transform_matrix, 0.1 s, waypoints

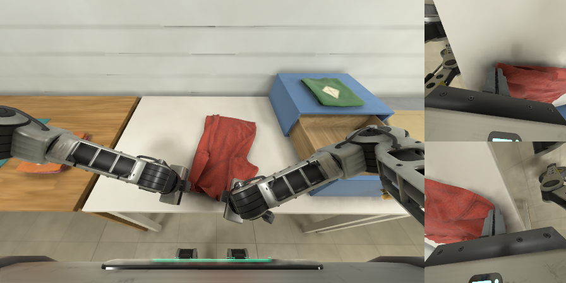R 267 -62 808, 29 8 -95, -93 26 -26, 2. L 305 96 808, 21 -21 -95, 95 -19 25, 3. Base. Head 0 52. Camera 115 0 1327, 62 0 -78, 0 -100 0
right matrix: -0.227 -0.929 0.292 0.267 -0.962 0.261 0.084 -0.062 -0.154 -0.262 -0.953 0.808; gripper: 0.002
left matrix: 0.238 0.948 0.211 0.305 0.958 -0.194 -0.209 0.096 -0.157 0.252 -0.955 0.808; gripper: 0.003
base: 0.000 0.000 0.000
head: 0.001 0.900

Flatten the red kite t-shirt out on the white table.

right matrix: -0.228 -0.929 0.292 0.263 -0.961 0.262 0.084 -0.062 -0.154 -0.261 -0.953 0.807
left matrix: 0.231 0.950 0.209 0.299 0.960 -0.189 -0.205 0.096 -0.156 0.248 -0.956 0.806; gripper: 0.002
head: -0.002 0.897
